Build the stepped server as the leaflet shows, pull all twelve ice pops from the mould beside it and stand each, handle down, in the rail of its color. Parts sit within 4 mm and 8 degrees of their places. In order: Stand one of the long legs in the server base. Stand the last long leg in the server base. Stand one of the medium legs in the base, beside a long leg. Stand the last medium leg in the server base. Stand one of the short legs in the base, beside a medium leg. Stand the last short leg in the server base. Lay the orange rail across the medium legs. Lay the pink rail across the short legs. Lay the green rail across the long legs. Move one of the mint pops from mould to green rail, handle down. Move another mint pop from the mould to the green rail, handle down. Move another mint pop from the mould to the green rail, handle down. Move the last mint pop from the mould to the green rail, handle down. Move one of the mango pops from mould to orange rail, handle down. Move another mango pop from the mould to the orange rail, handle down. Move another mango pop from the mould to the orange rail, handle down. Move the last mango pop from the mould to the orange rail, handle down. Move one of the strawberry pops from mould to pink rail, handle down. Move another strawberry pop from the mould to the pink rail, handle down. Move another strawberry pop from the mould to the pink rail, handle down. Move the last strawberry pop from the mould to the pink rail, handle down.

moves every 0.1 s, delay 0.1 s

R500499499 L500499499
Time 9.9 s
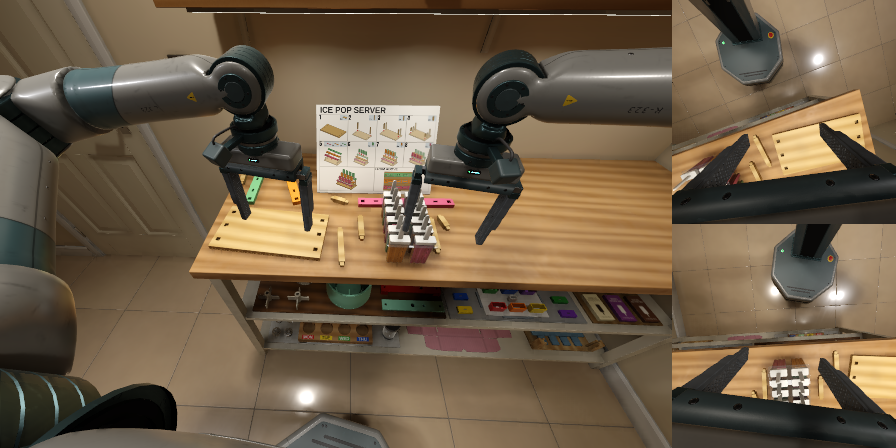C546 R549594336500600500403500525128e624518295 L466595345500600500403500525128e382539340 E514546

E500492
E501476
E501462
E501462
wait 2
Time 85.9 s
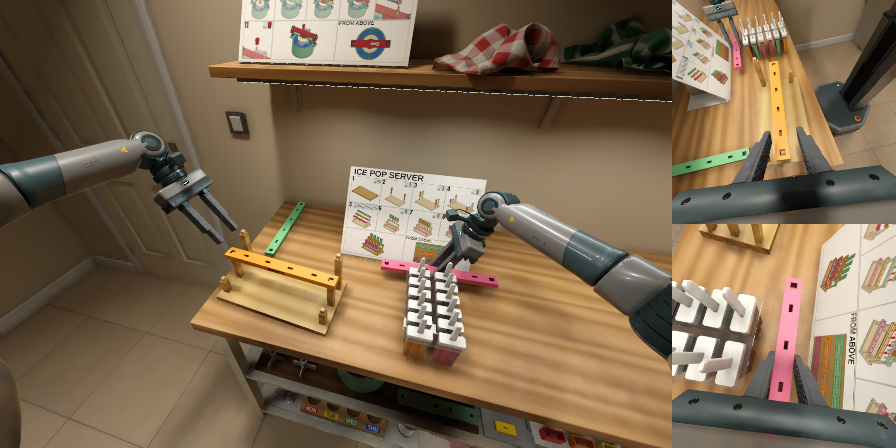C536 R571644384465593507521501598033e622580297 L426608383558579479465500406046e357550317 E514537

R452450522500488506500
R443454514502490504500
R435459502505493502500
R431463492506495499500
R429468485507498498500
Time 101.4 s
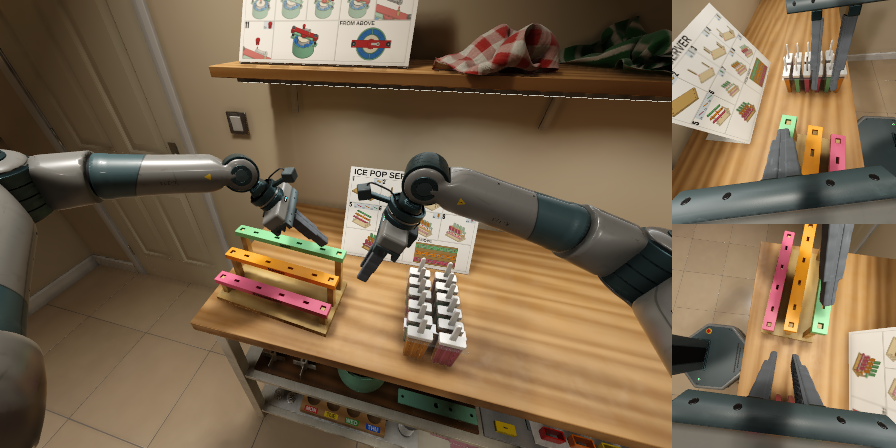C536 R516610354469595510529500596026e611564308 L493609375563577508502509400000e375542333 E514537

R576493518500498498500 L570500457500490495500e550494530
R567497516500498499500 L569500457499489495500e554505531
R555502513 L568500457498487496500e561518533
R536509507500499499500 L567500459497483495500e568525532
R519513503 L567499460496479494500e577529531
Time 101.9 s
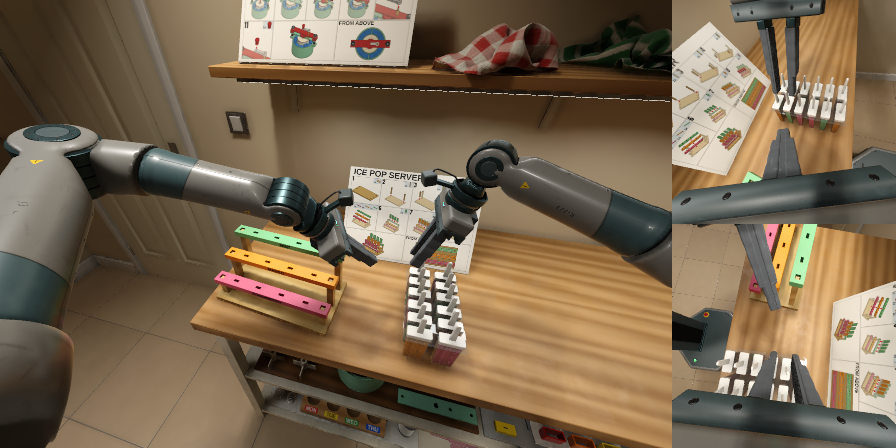C536 R547609361469595508526500597026e626563297 L522609358565574519519509402000e396540345 E514537

R506512500 L561502466495479494500e577530525
L552505475496482495500e572527517
R499501499 L537510487497489497500
L524512497499494498500
L512508502
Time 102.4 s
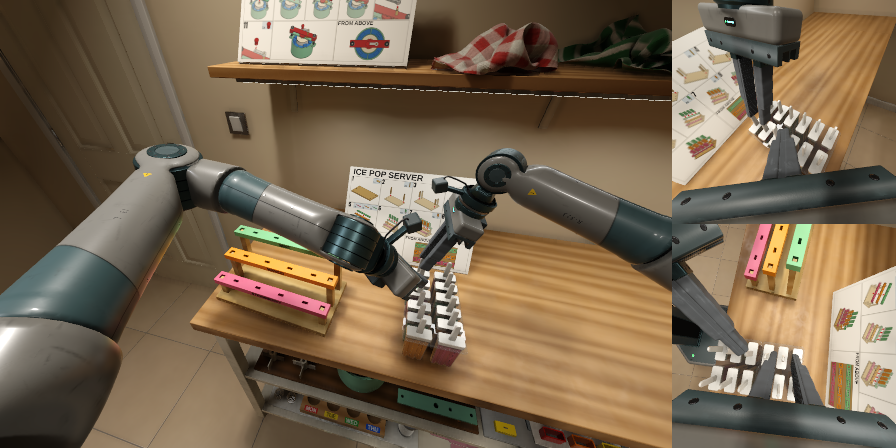C536 R551612362470595508526500597026e628564295 L547610344563571531544501410000e426550355 E514537

L504505502
hold
hold
hold
hold
hold
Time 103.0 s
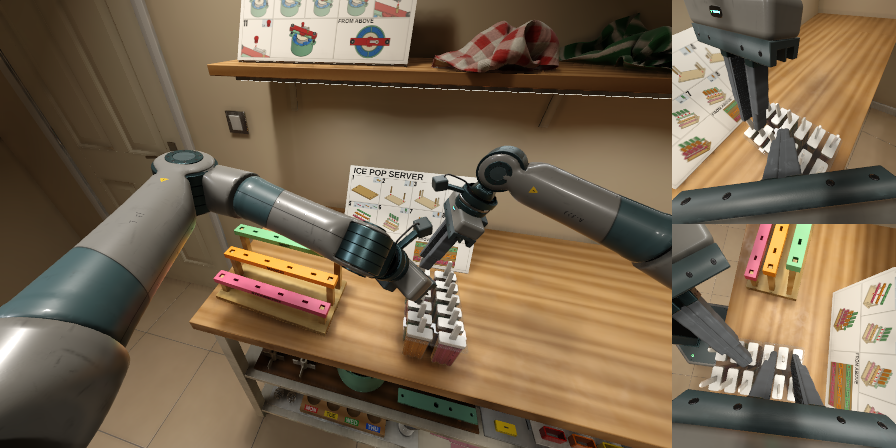C536 R551612362470595508526500597026e628564295 L550613345563571533546500411000e430553355 E514537

R498500500 L498499499
hold
hold
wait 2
R498505499 L504505503
R498513499 L510512507499501500500
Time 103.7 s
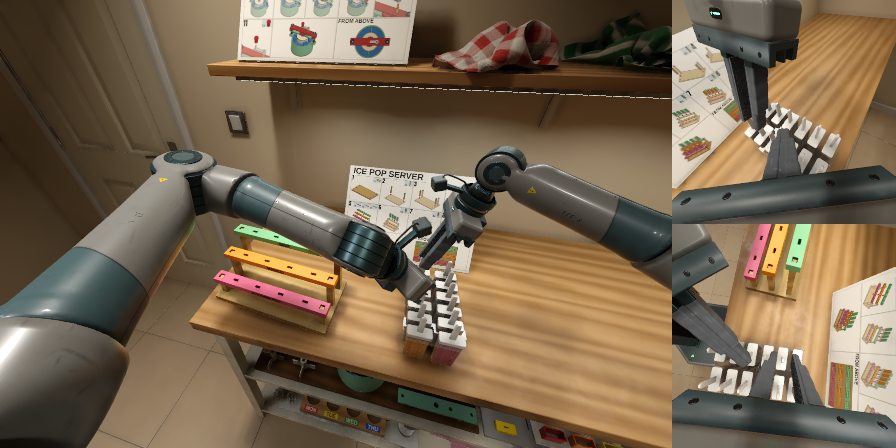C536 R551612362470595508526500597026e627564295 L550612345563571533546500411000e430553355 E514537

R498525499 L520525512
R499532499 L528532514e524524500
R499532499 L528532513e525522500
R500525499 L522524510e521517499
R499514498 L511519504e510515499
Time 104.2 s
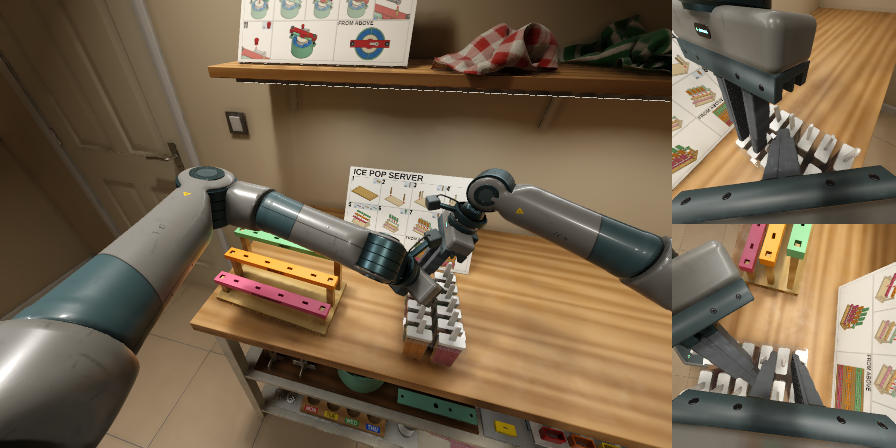C536 R550624362470595508526500597026e627570294 L559625351563571531545500411000e436561355 E514537

R499504499500500500474 L503515500e503513499
L498515498
L497516498
R499500499 L496517498
R499499499
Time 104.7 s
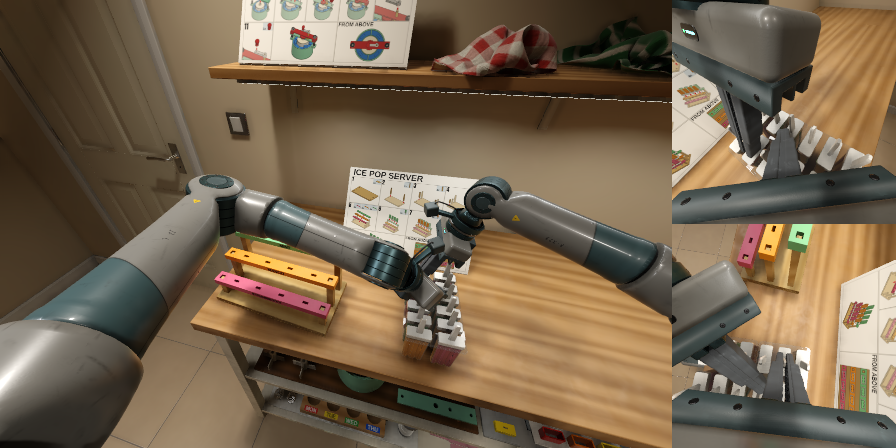C536 R551627363470595508526500597004e627572295 L562628352563571532545500411000e439565355 E514537

R499496499
R499492499
R499488499
R499485499
R499484499
hold
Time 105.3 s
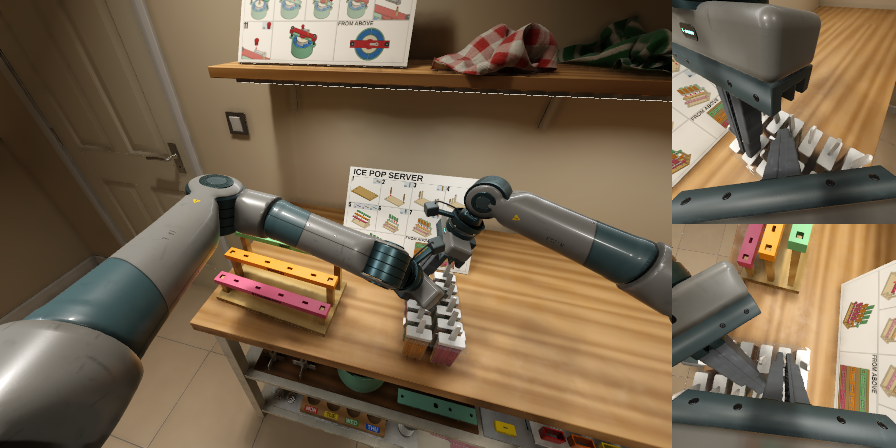C536 R550625363470595508526500597004e627572294 L561628352563571532545500411000e439565355 E514537

hold
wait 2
L497516498
L497515498
R499498500 L497514498
R499492500 L497508499
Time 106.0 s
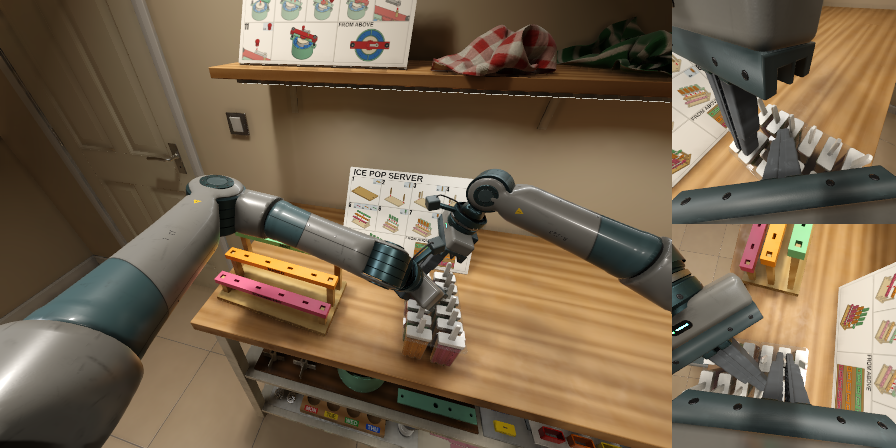C536 R551623363470595508526500597004e627570295 L562628352563571532545500411000e440565355 E514537

R499482500 L497501499
R500465499 L493492497e496493500
R499450499 L486481494500500500500e489485501
R499443498 L473465487e478474501
R497445497e496481505 L462453480500500499500e468468500
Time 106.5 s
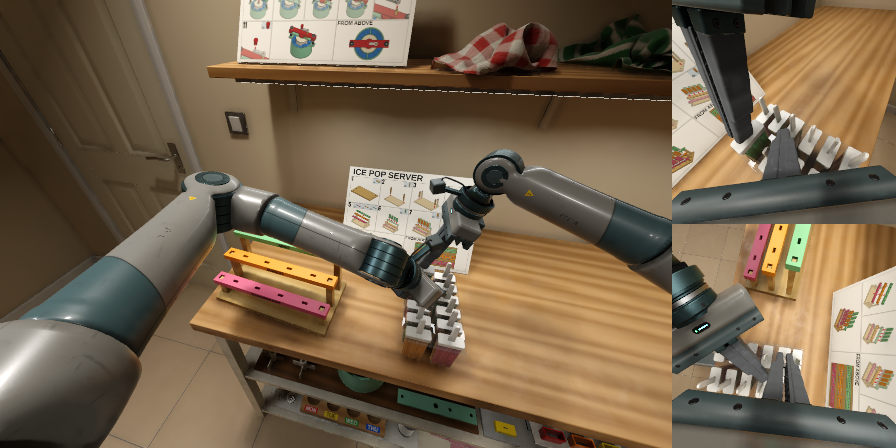C536 R550611362470595508526500597004e627565295 L559625350563571532545500411000e438563354 E514537

R497453498500500501500e498476504 L459451480498498498500e461469499
R496460500501501504500e499480502 L462454487494496495500e457475495
R492469504503504511500e506493495 L468461500487492490500e449488492
R487474507506506519500 L474463513479489485540
R481479511509509527500 L478466522474485480540
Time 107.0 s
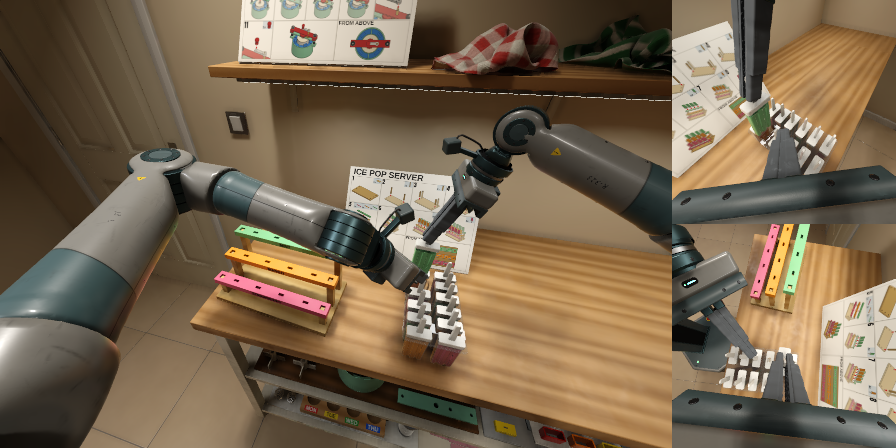C536 R549593363464593511528500596004e627555296 L544606346566569530550489414000e422552354 E514537

R477482512511511533500 L479466527471483477540
R475482513512512536500 L478466526470482475527e445519480
R476482513512512537500 L476464525469482474500
R477481513512512537500 L472463523469482474500
R478480514512512537500 L468461524470482474500
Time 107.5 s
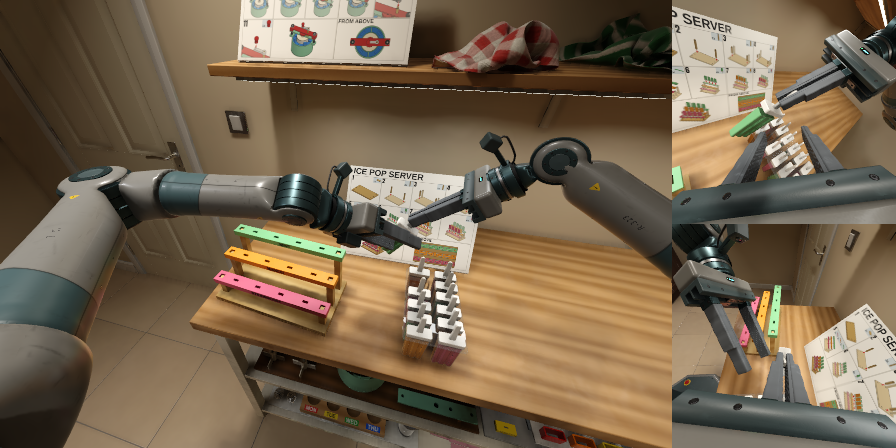C536 R539584369429562533543502590004e635571286 L534591357581554521556438445064e397557347 E514537

R480479514512512537500 L462462527470482475500e452514471
R480479513512512538500 L456463532470481475500e452511468
R482479512513512538500 L451464539470481475500e455506467
R483480511513512537500 L449467543472482476500e459503468
R485481511512512535500 L456473541476484479500
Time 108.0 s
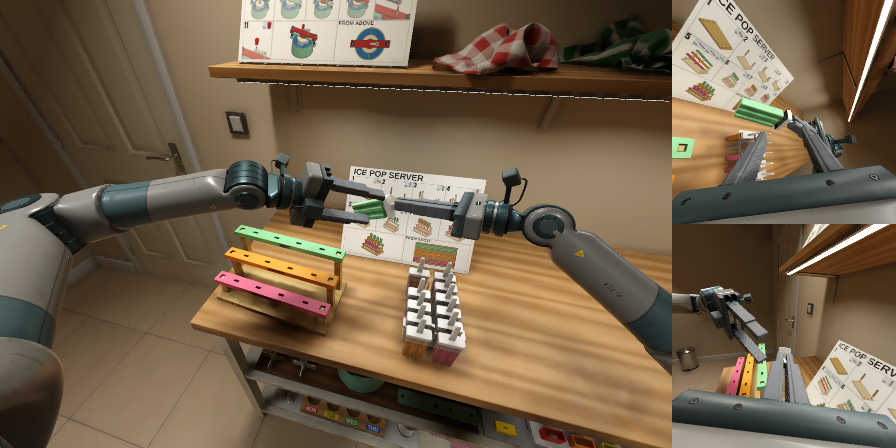C536 R531576375416510553554513583004e635597275 L517576371591532525535406495064e375563334 E514537

R487482510510511532500 L468479535481487483500
R491486507508508525500 L488490524488492490500
R495490504506506518500 L504497514
L510500505
hold
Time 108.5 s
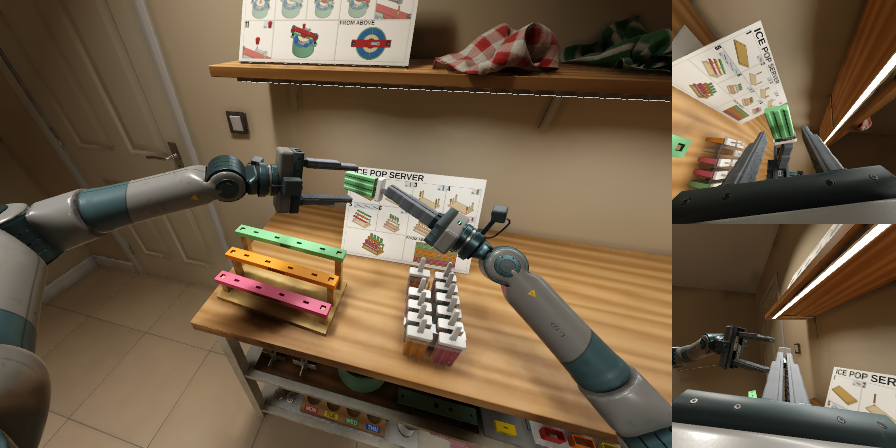C536 R527570379427472563558525578004e620621271 L508569384592522532516403520064e368564328 E514537

L503499499
hold
hold
hold
hold
L502500498
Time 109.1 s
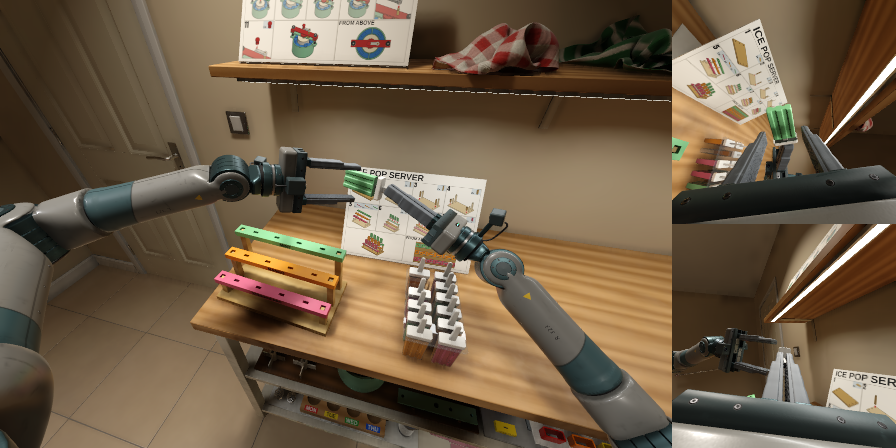C536 R527570379428470563558525578004e618623271 L509569384592522532516403520064e370565329 E514537

L503500497
hold
R501498498
hold
hold
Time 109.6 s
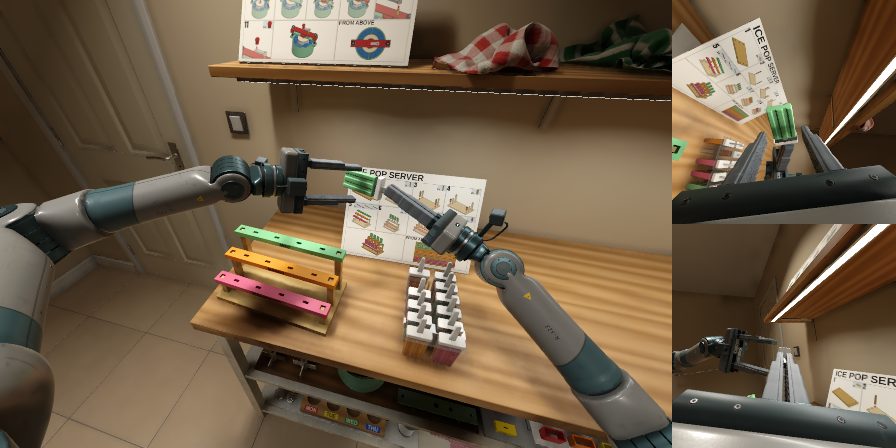C536 R527570379428470563558525578004e617623271 L510570384592522532516403520064e370565329 E514537

R500498498500500501500
L503499499500500499500
L507500500499500499500
L514501503
R500499498 L522503506
L525504507
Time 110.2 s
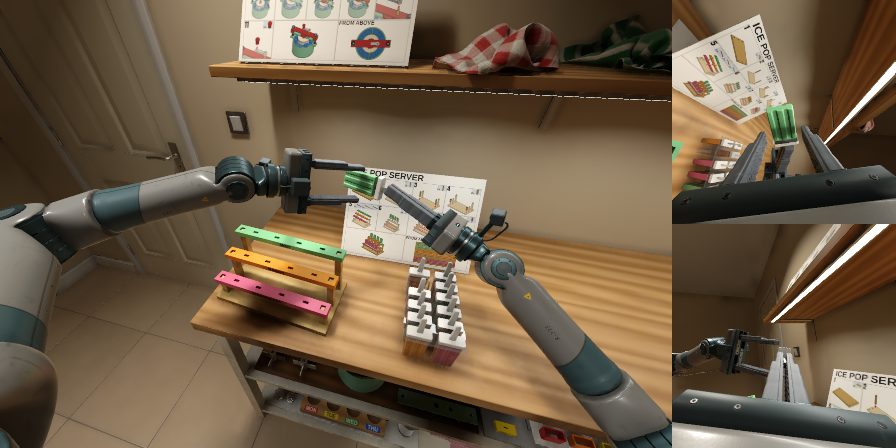C536 R527570379428470563558526578004e618623270 L512570385592521532515403521064e372566330 E514537

L523504506500499499500
L515502504
hold
L502499499500500500500
hold
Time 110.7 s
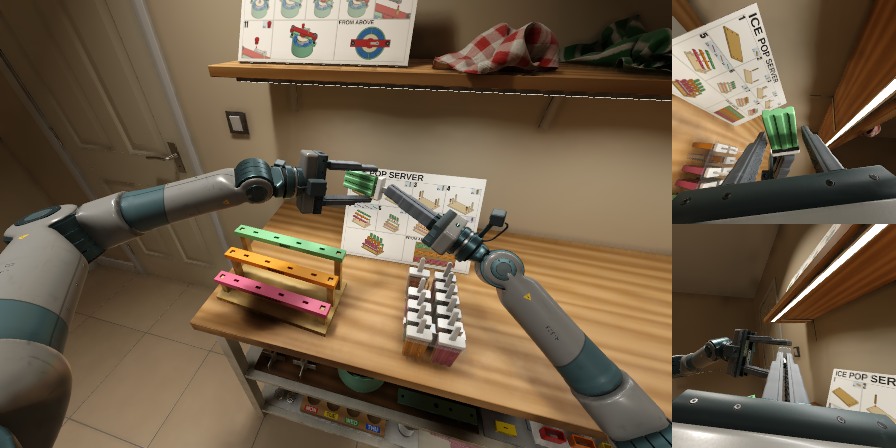C536 R527570379428470563558526578004e617624270 L519572387592520533514403521064e378570335 E514537

L501499498500500500492
hold
hold
hold
hold
L500499499500500500486
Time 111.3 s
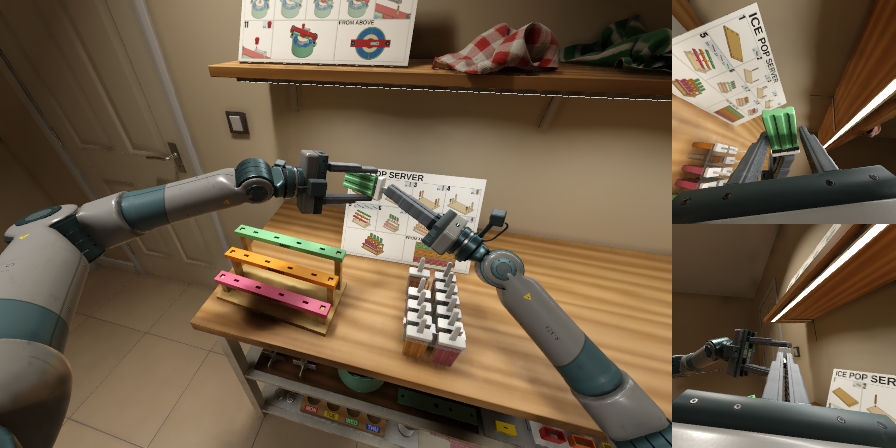C536 R527570379428470563558526578004e617624270 L520572387592521533514403521056e379570335 E514537

hold
hold
L501498499
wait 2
R499499498500500500521 L500498499
R499499499 Le501496501
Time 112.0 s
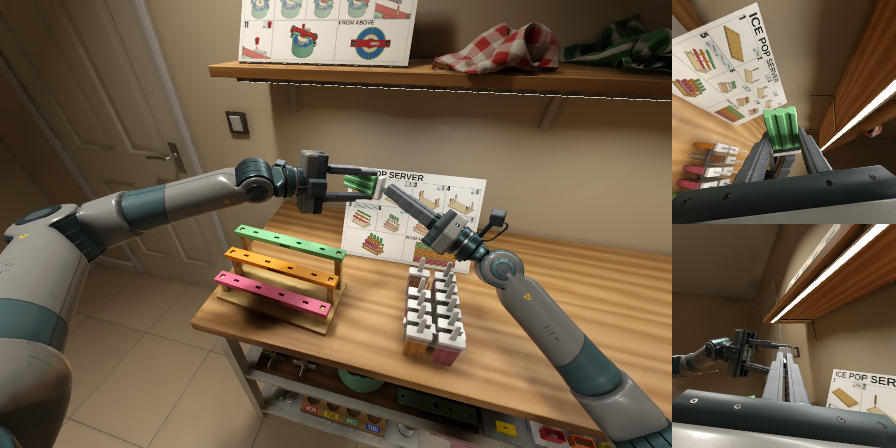C536 R527570379429470563558526578004e617624270 L520572387592521532514403522046e379569335 E514537

L499500499
L498499500
R507499493 L494500504501500501500
R514499488 L487500508502500502500
R520499484 L475504513505500506500
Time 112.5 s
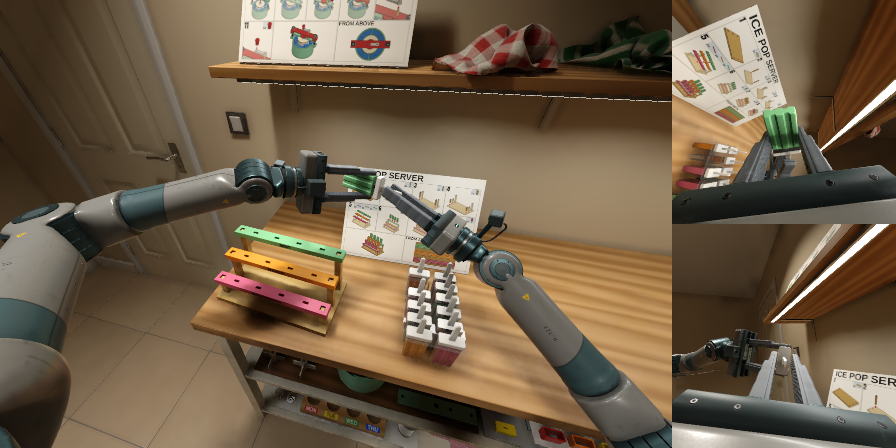C536 R527570379429470563558526578025e617624270 L519572388592521533514403522046e378568335 E514537

R519498483 L463508515509499512500
R514498488 L452515516515499522500
L444520516520498529500e478477484
L439522516524498534500
L437522515525497535500
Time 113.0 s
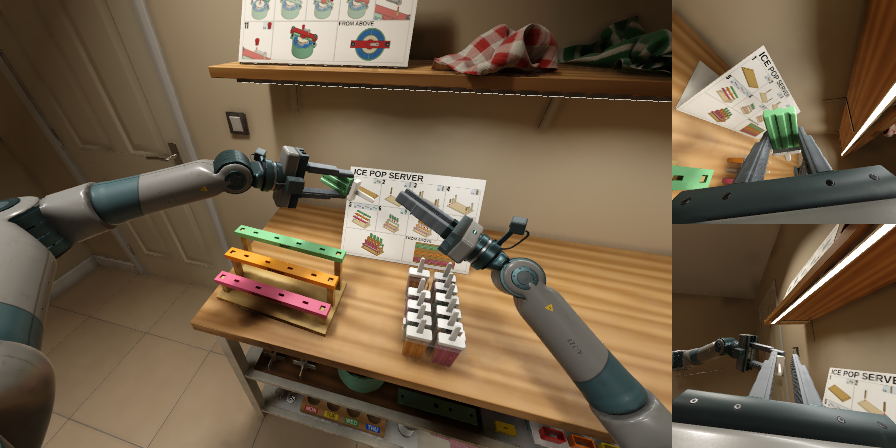C536 R534570374429470563558526577025e621625264 L503577395586534538534406506046e370562330 E514537

L436521513525498536500
L435518512525498536500
L432515508525499536500e479489478
L429511505525499536500e477490474
L424507498524500536500
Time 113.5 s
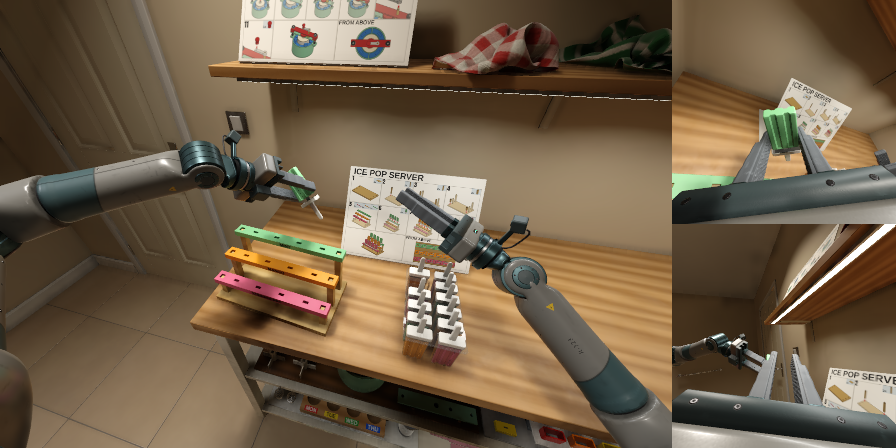C536 R534570374429470563558526578025e621625264 L475586402561555558576440477046e360555321 E514537

L423504494523500536500
L431504492520500532500
L445508492516500525500
L466514494510500516500
L484517497
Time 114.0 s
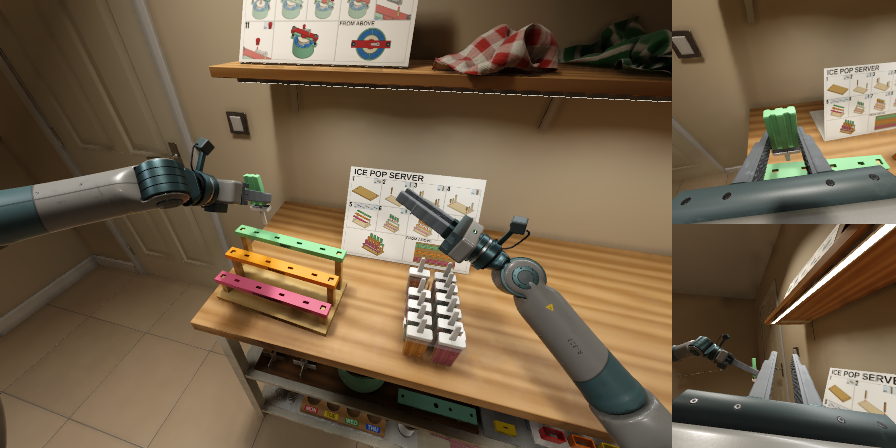C536 R534570374429470563558526578025e621625264 L445589401533555576593492465046e349554306 E514537

L496512498
L501506499
hold
hold
hold
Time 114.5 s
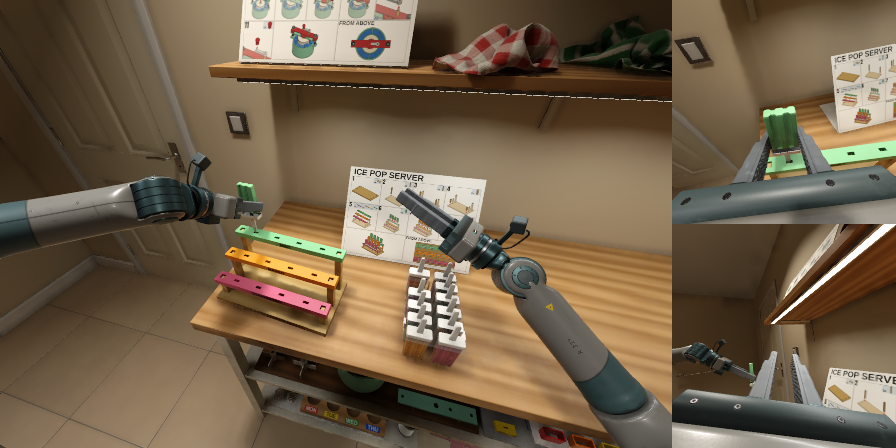C536 R534570374429470563558526577025e621625264 L440594400529554579594500465046e348556303 E514537

hold
hold
L501497499
R502499499
hold
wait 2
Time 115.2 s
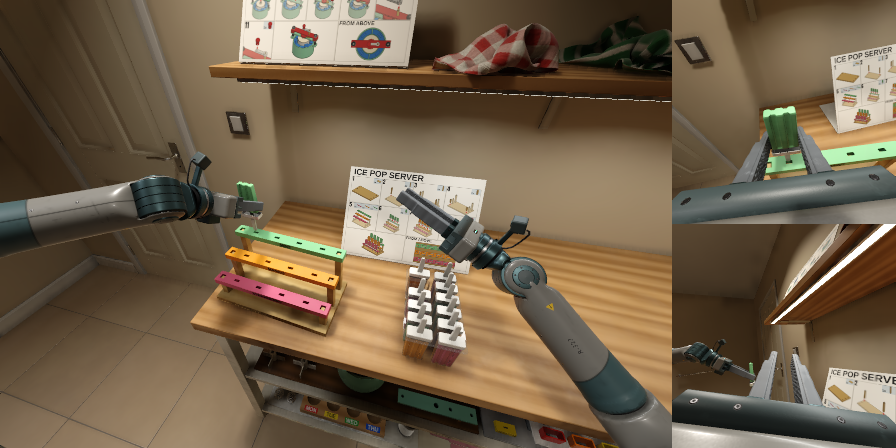C536 R534570374429470563558526577025e621625264 L440594400529554579594500465046e348556304 E514537

L500501498
L500504498500501500500
R500498498 L500507498
L500507498
L500505498
R501499498
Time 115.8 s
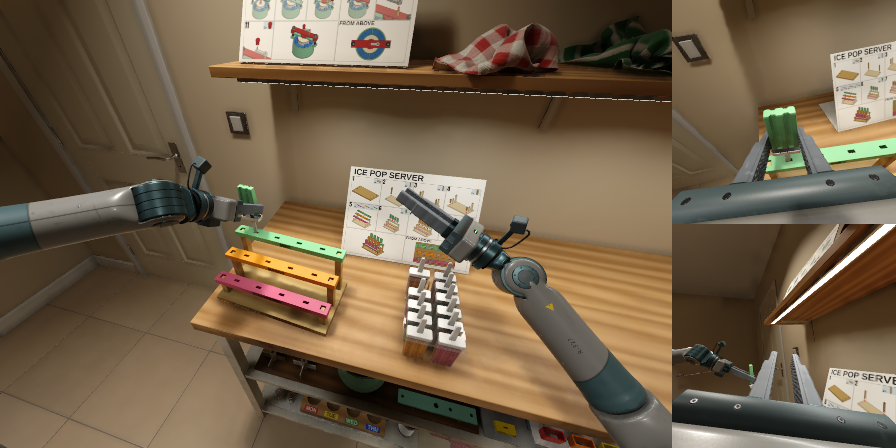C536 R534570374429470563558526577025e621625264 L440596400530554578593500464046e347556303 E514537

hold
hold
hold
L501505499
L501513499
L501523499
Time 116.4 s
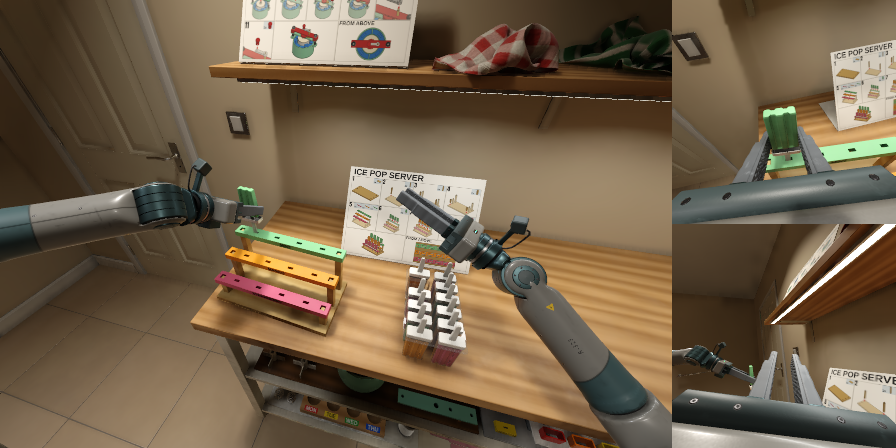C536 R534570374429470563558526577025e621625264 L440598400530555578593500464046e347557303 E514537

L501527498e503506504
L501525498499499500500e503505505
L501518498e502504504
L501510499e502503504
L501503499500500500500e501502502
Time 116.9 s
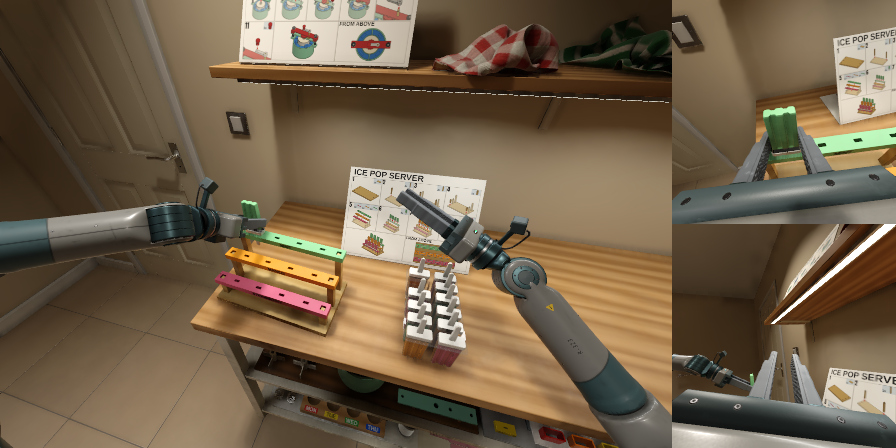C536 R534570374429470563558526577025e621625264 L440608400530555578594499465046e348559304 E514537

Le500501501
hold
hold
L500498498500500500514
hold
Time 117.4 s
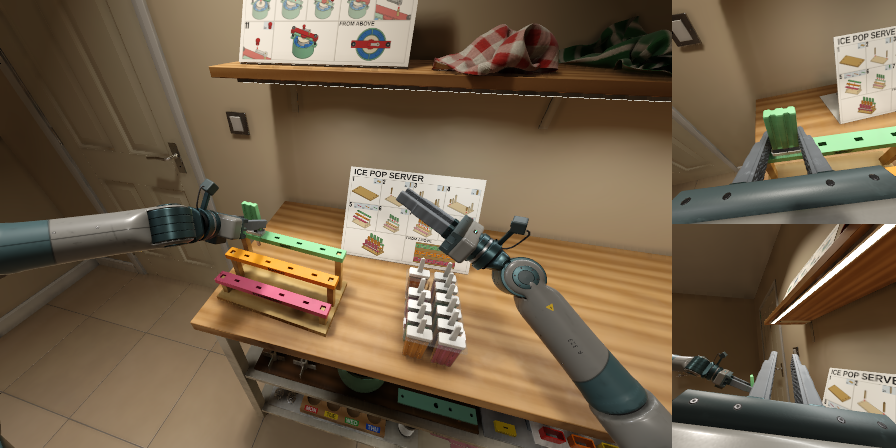C536 R534570374429470563558526577025e621625264 L440609400530555578594499465046e348559304 E514537

hold
L500497497
L498493492
L496488487
L493478479
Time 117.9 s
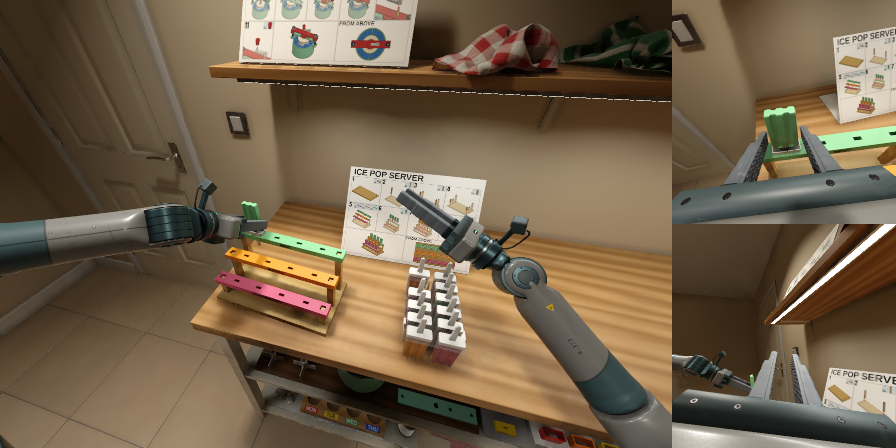C536 R534570374429470563558526577025e621625264 L440608399530555578594499465060e347559303 E514537

L492469474
L494459479
L497454488
L500458496
L501467499
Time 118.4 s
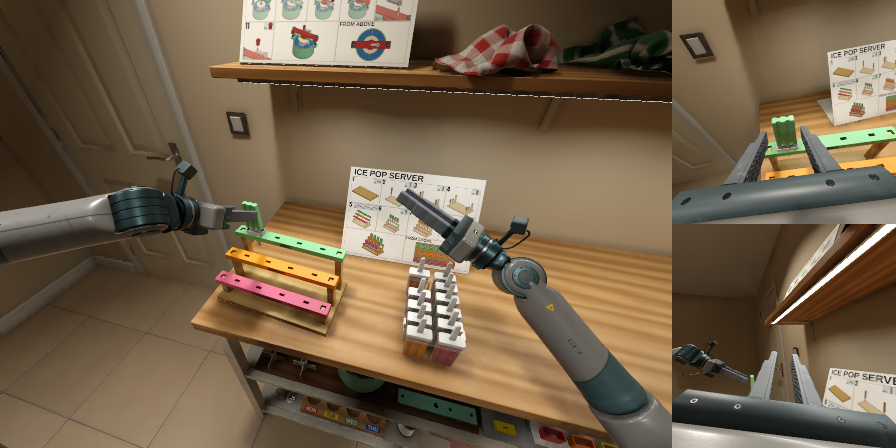C536 R534570374429470563558526578025e621626264 L437593392530555578594499465060e344556296 E514537

L501480499
hold
L501496498501500500500
hold
hold
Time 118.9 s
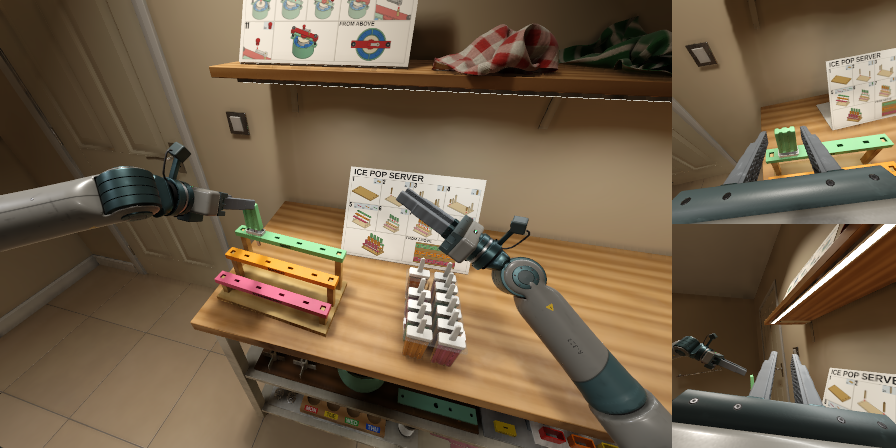C536 R534570374429470563558526577025e621625264 L437587392530555578594499465060e343554296 E514537

hold
B500499500
B496493500
B490481501
B482468501
B476457502
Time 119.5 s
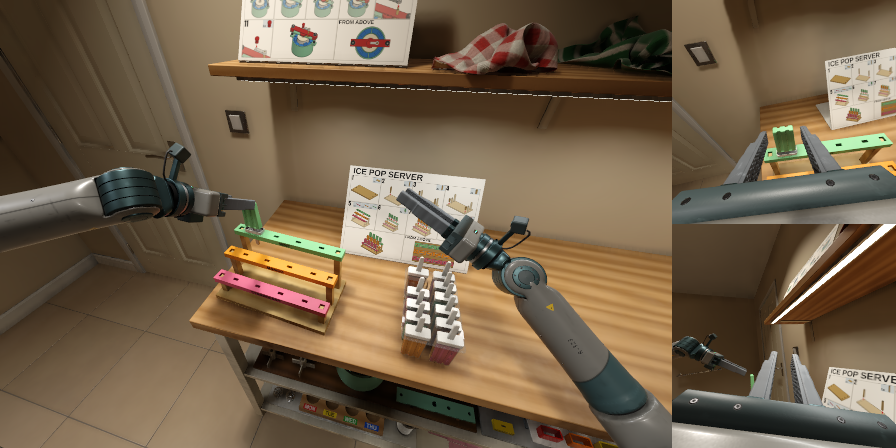C537 R535570374428470563558526577025e622625262 L437588391530555578594499465060e345554294 E514537

B472449502
B471446502
B471448502
B474454502
B480463501
